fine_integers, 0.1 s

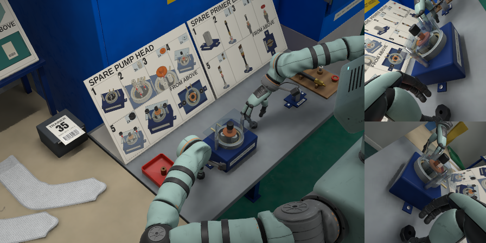R 488 -148 52, 0 0 -100, 35 94 0, 34, tips 13 16 104, 20 62 105, 5 63 106. L 468 132 53, 0 0 -100, -64 77 0, 34, tips 13 -16 104, 20 -62 105, 6 -63 105. Base. Camera -151 780 1160, 51 -48 -71, -70 -71 -3
48835,-14818,5205,5517,30905,31,3365,1291,1619,10430,2027,6226,10530,525,6262,10561,46830,13164,5302,-10677,29521,25,3375,1291,-1605,10422,1968,-6221,10472,556,-6260,10507,0,0,0

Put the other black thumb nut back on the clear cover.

48874,-14792,3916,5518,30911,27,3370,1304,1595,10431,2024,6146,10527,522,6179,10556,46831,13240,3916,-10680,29528,15,3378,1313,-1615,10425,1966,-6227,10470,559,-6266,10504,0,-1,-1
